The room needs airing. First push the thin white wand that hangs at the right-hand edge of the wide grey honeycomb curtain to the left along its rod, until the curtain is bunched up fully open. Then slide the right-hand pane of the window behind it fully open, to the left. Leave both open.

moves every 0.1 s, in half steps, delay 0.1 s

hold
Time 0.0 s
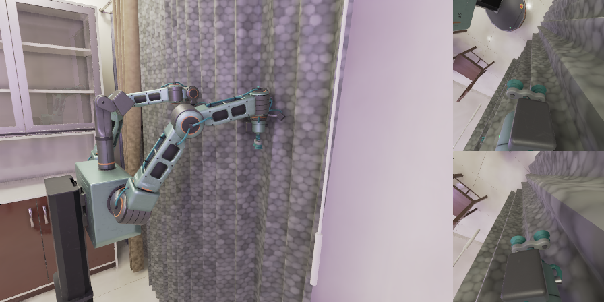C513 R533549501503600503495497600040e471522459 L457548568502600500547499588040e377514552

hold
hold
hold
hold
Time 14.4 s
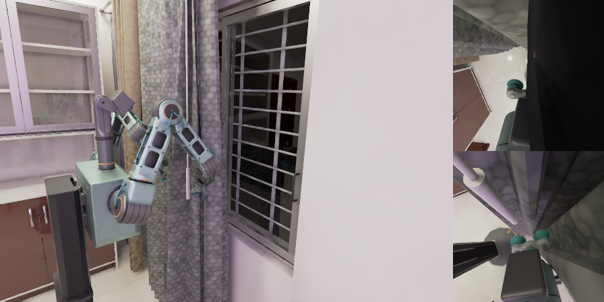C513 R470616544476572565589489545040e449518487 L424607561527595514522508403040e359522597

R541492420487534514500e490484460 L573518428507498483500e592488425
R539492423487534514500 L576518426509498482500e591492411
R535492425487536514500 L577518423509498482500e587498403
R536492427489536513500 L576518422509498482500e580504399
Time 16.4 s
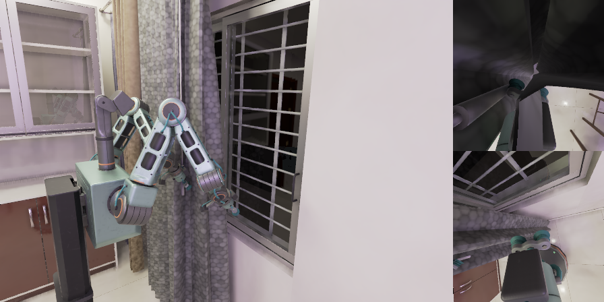C513 R511618504534568565561537430040e457517473 L453616560542583537550514414040e389522572

R536506495520534508500 L429502594498470501500e453498556
R535506493522532507500 L430502591499470503500
R536508490523530506500e539518488 L429502589499470503500
R535508489523530506500e541520488 L429502589500470500500
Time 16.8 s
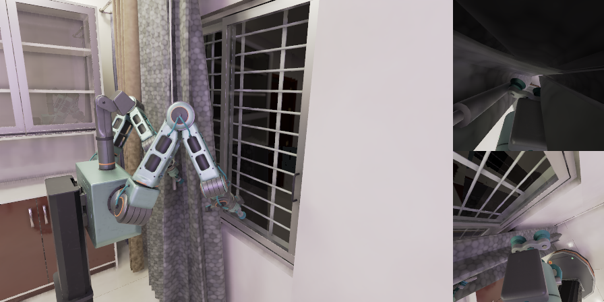C513 R519620503545561566541551425040e465520471 L438616580532584544566513426040e379521584

R534506491524530508500 L428502590500470500500
R532506492526528507500 L426502591500468500500
R532506492528528506500 L426502591498468501500
R533506490529526507500 L428502590500468500500e440518549
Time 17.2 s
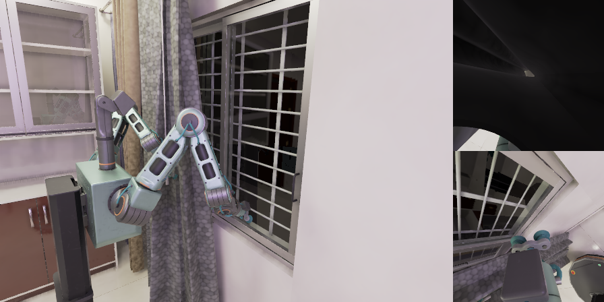C513 R526621501554553565524565428040e473524467 L426617596524584549579513440040e367522595

R533506490529526507500 L427502588500466500500e442522549
R533504490531524507500 L425504589500464500500
R531504490532522506500 L422504588500462500500
R530504489532522506500 L419504587500462500500
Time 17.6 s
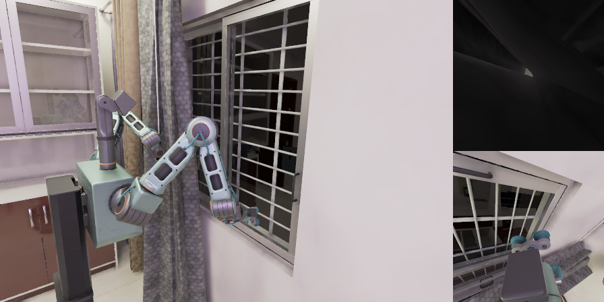C513 R536623499565541564505582443040e482530461 L412617619511584553591513462040e354527605

R530504489532520506500 L418506584502464499500e447520523
R527502488534520505500e538542448 L416506585504464498500e452512512
R526502489534518505500e538548444 L410506583504462498500
R526502489534516505500 L408506582504464498500e455514510
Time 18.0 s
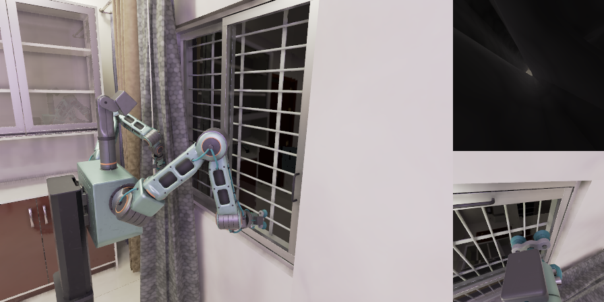C513 R544625497573529562493593465040e491538452 L399617638498583555598513483040e343531610

R524500490534514505500 L405506582504468498500e457510504
R518498491531512504500 L403506582504470500500e456516507
R509496491524508503500 L401506582504472498500e461516507
R500494491516506501500 L400506580504474498500e465510502
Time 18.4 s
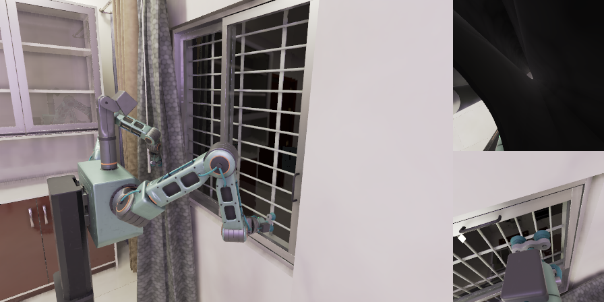C513 R552627495577518561486598488040e498548443 L385618657488582556599514501040e334533612

R494490492 L397504579504476498500
R488490495504500498500 L397504579504476500500
R486490496 L395506580504476500500
L394506578504476500500
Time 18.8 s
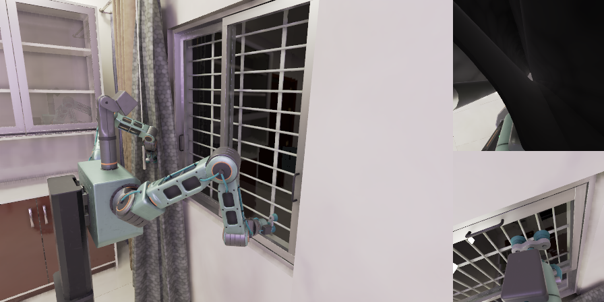C513 R553628495578515560486599494040e500552440 L371618676480581556598515514040e329536613

L397504575504476500500
L400504568504478500500e478530518
L411504554506482499500
L424504536504486498500
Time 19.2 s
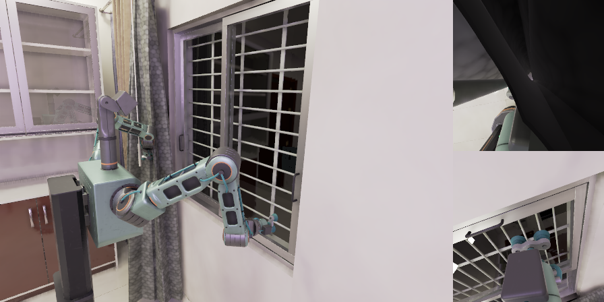C513 R553628495578515560486599494040e500552440 L359618692474580555596515524040e327541617

L436502520504490498500
R486490494 L442502510504492498500
L446502506
L448502505
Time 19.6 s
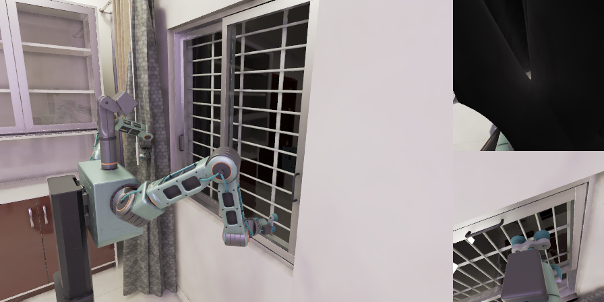C513 R553628495578515560486599493040e500552440 L352618700471578555595516528040e327544619

L453502497
hold
hold
hold
